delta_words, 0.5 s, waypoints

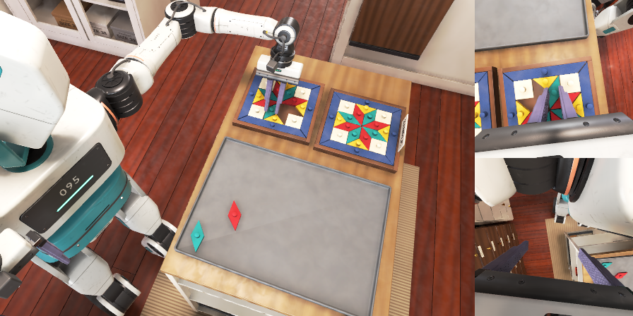R -384 710 123, 0 100 0, 56 0 83, 128. L 118 898 712, -8 97 -25, -95 0 30, 24. Base. Camera 936, 1 86 50, 100 -1 0

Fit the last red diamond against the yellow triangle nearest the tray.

R right 0 L left 6 up 32 near 19 tipaway 0 open 13 B499500500
